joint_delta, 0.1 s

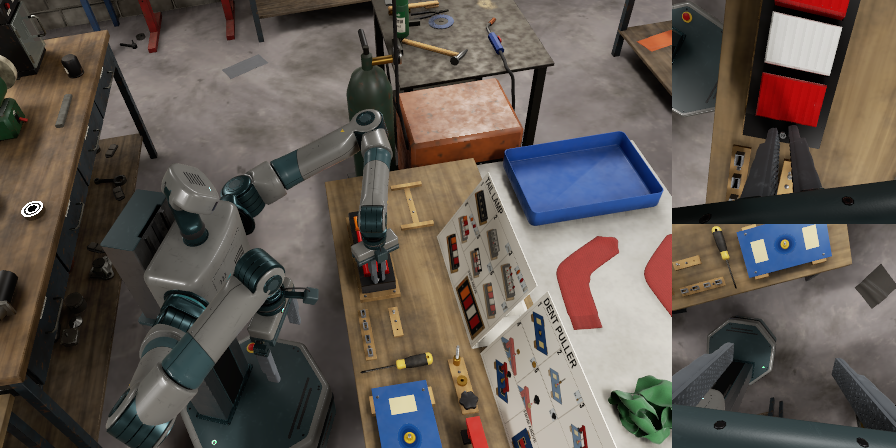R joints 148 48 -101 100 -44 115 -122, 417 -299 446, 0 0 -100, 0 -100 0, 128. L joints 105 42 -99 124 99 -84 -147, 490 174 78, 1 0 -100, 74 67 0, 13. Torso joints 628. Base. Camera 805 -856 1541, -25 62 -75, 96 26 -11

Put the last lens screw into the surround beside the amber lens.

L516498507496521491558509 B500500500
